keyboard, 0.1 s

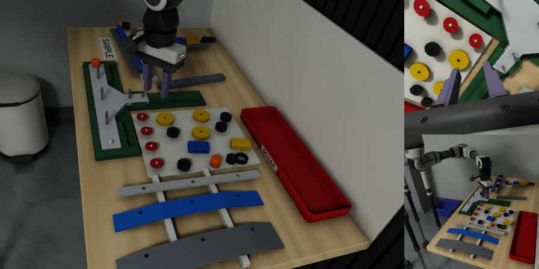R -43 453 696, 0 100 -1, -89 1 47, 37. Base. Camera 536, 9 64 77, 99 -15 0

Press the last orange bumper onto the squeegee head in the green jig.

> d20 f1 s19
